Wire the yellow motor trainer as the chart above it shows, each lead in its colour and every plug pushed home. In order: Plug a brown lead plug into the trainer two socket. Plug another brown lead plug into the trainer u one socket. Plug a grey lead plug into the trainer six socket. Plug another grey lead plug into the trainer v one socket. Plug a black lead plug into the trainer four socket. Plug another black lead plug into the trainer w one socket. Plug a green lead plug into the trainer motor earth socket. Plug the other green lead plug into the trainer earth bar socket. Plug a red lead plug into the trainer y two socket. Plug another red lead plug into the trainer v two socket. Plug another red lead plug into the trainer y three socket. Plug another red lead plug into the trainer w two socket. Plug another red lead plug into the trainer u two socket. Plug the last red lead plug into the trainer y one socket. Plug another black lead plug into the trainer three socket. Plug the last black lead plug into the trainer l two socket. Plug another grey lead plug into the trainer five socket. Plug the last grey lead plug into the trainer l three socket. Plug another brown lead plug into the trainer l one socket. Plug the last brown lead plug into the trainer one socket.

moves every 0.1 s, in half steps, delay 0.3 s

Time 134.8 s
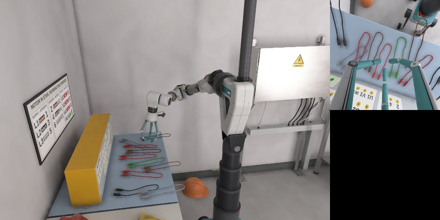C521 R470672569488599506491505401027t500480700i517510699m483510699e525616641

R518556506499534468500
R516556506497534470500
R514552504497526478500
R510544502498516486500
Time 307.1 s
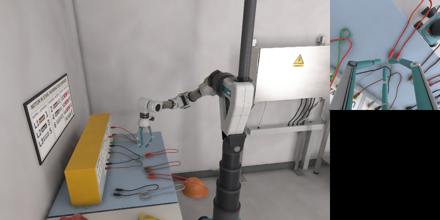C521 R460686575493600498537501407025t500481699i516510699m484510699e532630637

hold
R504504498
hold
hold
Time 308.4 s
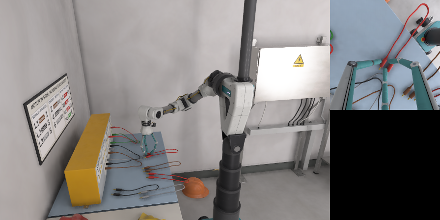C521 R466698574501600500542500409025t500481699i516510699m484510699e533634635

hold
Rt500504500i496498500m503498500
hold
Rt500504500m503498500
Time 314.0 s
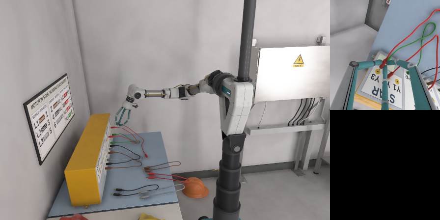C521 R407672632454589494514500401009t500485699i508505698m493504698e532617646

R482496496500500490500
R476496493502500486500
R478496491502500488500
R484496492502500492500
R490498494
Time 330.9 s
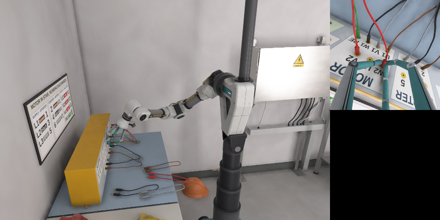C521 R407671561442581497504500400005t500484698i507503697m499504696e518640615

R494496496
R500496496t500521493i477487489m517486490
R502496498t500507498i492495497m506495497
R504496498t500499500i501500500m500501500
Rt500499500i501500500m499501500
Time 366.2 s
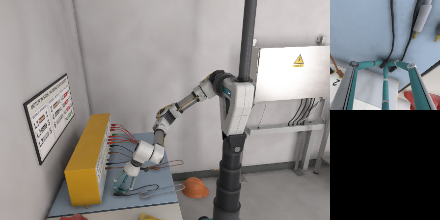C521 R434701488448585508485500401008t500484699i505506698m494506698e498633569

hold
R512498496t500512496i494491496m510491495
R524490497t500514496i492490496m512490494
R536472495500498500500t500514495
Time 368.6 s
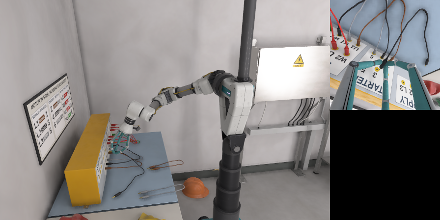C521 R422669531454588494513500401006t500485699i505505697m496505697e499613615

hold
hold
hold
hold
R492498496500500496500
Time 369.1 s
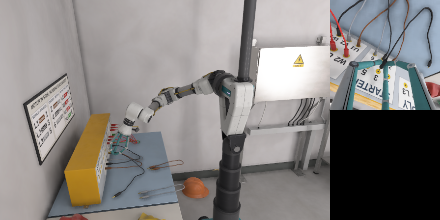C521 R420671532454588494513500401006t500485699i505505697m496505697e500613615

R482500494500500492500
R476498491500500490500
R480498491500498490500
R486498492
R490500496
R492502496
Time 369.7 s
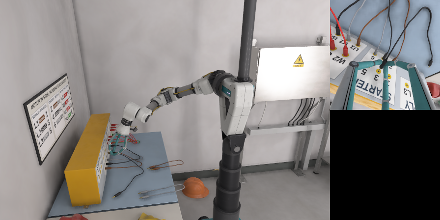C521 R418672532457590494512500401006t500484699i505505697m496505697e498613613

R494502496500500502500
R496500496500500510500i492489495m508489495
R498498496497500520500
R502496498497500532500
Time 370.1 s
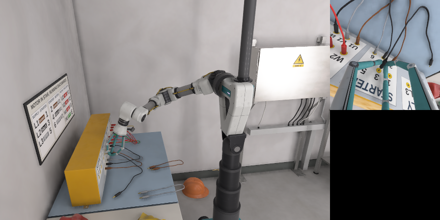C521 R416672531459591494513499401006t500484699i505505697m496505697e497612611

R504494498495500538500
R504494498497500526500
R498492496498500510500
R496492496500500498500
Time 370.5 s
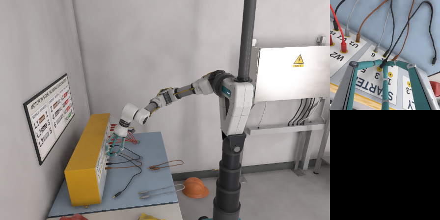C521 R414672531451587493513500401006t500484699i505505697m496504697e499614613

hold
hold
hold
hold
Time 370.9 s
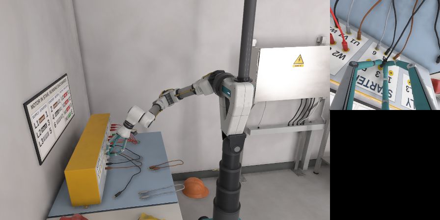C521 R414672531443582492513500401006t500484699i506504697m496504697e501617615

R498494496t500523491i483484491m516485491
R496494496t500530488i476480486m524481486
R492494496500502502500t500530487i475479485m524480485
R486494496m527482484
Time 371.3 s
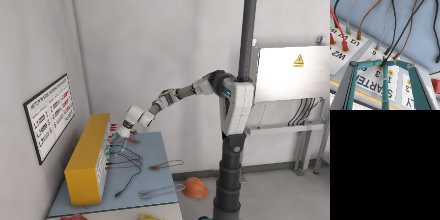C521 R414672531444583492513500401006t500484699i505504697m496504697e501616614

R482494494t500529488
R480494493500502500500
R482494494
R478494493500502502500
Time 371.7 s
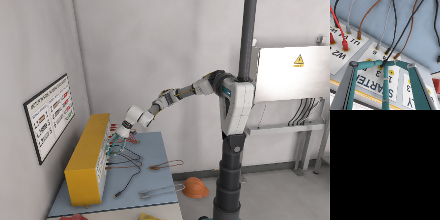C521 R413672531444582493512500401005t500486698i506505697m498505697e500616614

R478494493500502502500
R478494491t500528489i472480484
Rt500527490i468482483
R482496494
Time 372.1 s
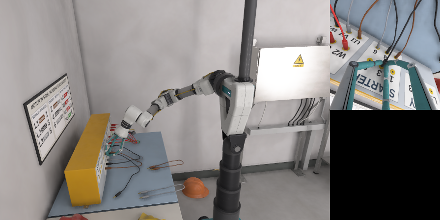C521 R412671531444583494511500401006t500486698i508504698m500505696e499616612

hold
hold
R494496494
R500496496t500520493i475486488m517486489
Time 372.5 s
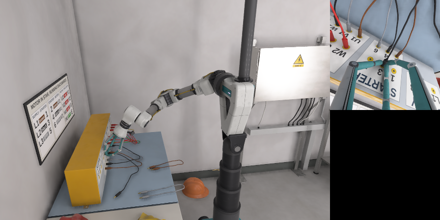C521 R410671530444583494510500400006t500486698i508505698m501505696e499616611

R502498496t500507498i491495497m506495497
R504498496t500499500i501500500m500501500
R504498496500500500500t500499500i501500500m499500500
R504496496t500499500i501501500m499501500
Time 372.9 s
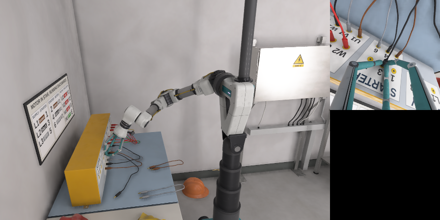C521 R410671530444583494510500400006t500486698i508505698m501505696e499616611

R510488498t500499500i501501500m498501500
R516478498t500498500i502501500m497501500
R530464493500496498500e500480516
R544458483500488492500i503502500m494502501
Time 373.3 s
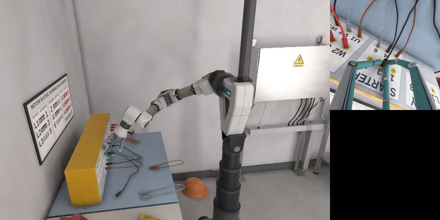C521 R410671530444582494510500400011t500483698i511506699m499506697e499616612

R555472453504472482500t500499501i503502501m489503502
R556496421507456472500t500500501i503502501m489502502
R551528395511446464500
R543548383515440462500i502501500m496501501
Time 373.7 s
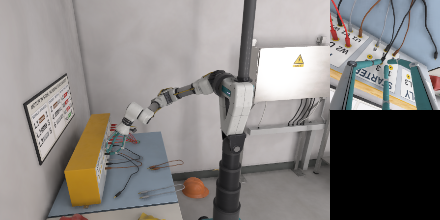C521 R415666529446584492513499401017t500481698i514508699m494508697e499614613

R539558377519436462500i501501500
R535562375521436463500
R535566373525436465500
R535566375527436469500
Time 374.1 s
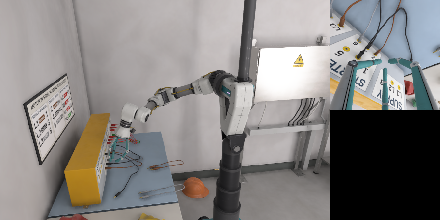C521 R424671512466593485542500409025t500481699i516509699m484510699e493611605

R533564387527442473500
R528560405525450479500
R522554435516464486500
R515544460510478492500
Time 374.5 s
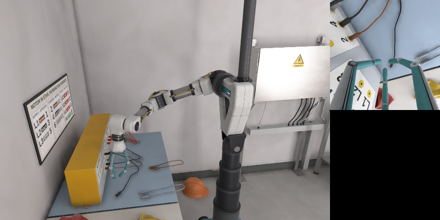C521 R431683492491599490572500431025t500481699i516510699m484510699e486609580

R508528482
R504514492502496500500
R502504498
hold
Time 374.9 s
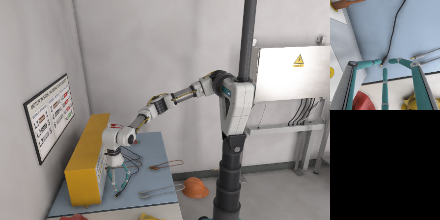C521 R435692481501600499584499446025t500481699i516510699m484510699e487609558

hold
R502508498500500502500
R502520498
R502532498
R502536500
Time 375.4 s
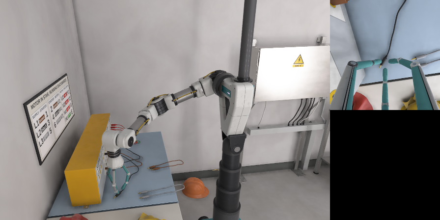C521 R435693481501600500585499447025t500481699i516510699m484510699e487609557

R502530500
R502522500
hold
hold
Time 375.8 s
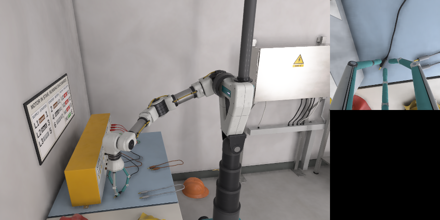C521 R435698481500600500585500447025t500481699i516510699m484510699e488612556

hold
Rt500504500i496498500m504497500
hold
Rt500504500i496498500m504497500
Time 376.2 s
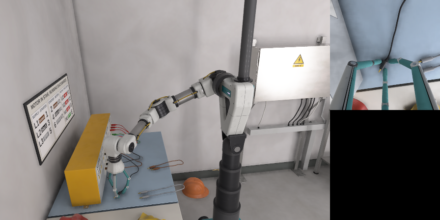C521 R435701481500600500585500447025t500481699i516510699m484510699e489613555

Rt500499500i496498500m504497500
Rt500499500i501500500m500499500
Rt500505499i496497499m504497499
Rt500510497i492494497m508496497
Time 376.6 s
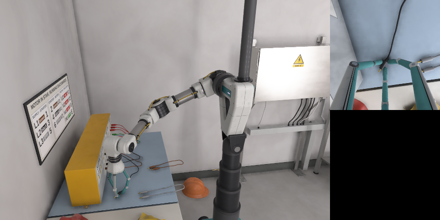C521 R435701481500600499585500447019t500484699i514508699m487508699e489613555

Ri491494497m508495497
Rt500509497i491493497m507494497
R504500498t500508498i495494498m504493498
R504500500494500506500i496493498
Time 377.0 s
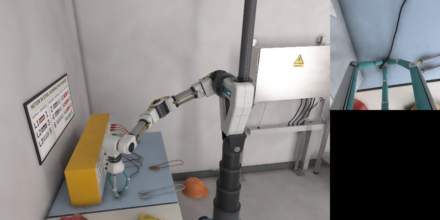C521 R435701481500600499585500447014t500485699i512507699m490507699e489613555

R506502504480500513500m504493498e496514574
R508504508467500521500
R510504512459500525500
R510506512455500525500i498493499m503492498
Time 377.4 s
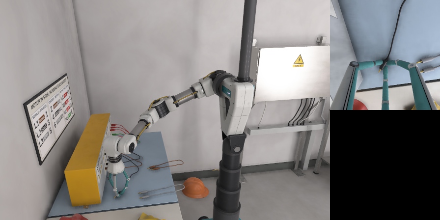C521 R435701481499600499585500447011t500485699i509507698m491507698e489613556

R510506510455500525500
R510508508455500527500
R510508508455500527500i500493499
R510508506461500523500
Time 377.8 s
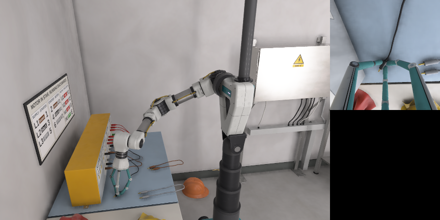C521 R435701482486597480585501447011t500485699i508506698m491506699e490618575

Ri502493500
hold
hold
hold
